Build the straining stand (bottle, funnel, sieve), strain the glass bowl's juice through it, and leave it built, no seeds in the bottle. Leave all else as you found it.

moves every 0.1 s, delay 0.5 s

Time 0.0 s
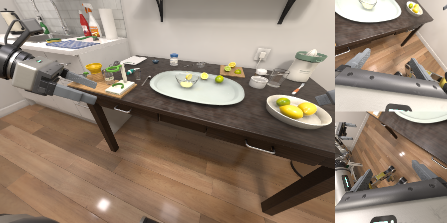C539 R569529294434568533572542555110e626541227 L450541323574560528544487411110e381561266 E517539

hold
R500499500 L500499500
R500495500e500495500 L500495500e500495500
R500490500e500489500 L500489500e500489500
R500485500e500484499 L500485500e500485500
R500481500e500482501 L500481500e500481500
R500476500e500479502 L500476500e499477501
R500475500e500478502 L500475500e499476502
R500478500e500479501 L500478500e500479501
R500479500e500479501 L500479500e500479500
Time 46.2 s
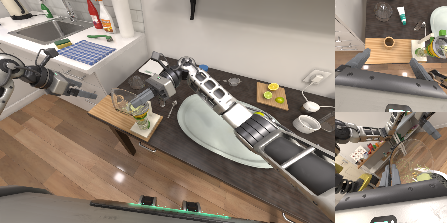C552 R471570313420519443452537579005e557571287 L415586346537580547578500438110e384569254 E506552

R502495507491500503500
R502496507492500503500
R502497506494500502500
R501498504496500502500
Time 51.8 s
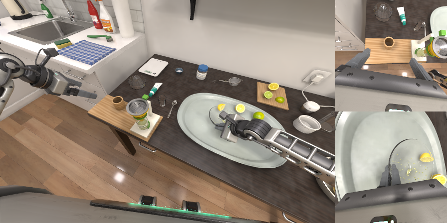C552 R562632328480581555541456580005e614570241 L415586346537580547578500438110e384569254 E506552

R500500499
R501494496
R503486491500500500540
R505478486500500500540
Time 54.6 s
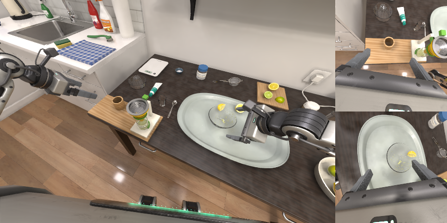C552 R566603316481581555542456580110e625550233 L415586346537580547578500438110e384569254 E506552

hold
hold
hold
hold
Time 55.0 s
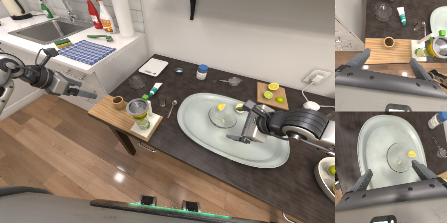C552 R566603316480581555542456580110e625550233 L415586346537580547578500438110e384569254 E506552

done
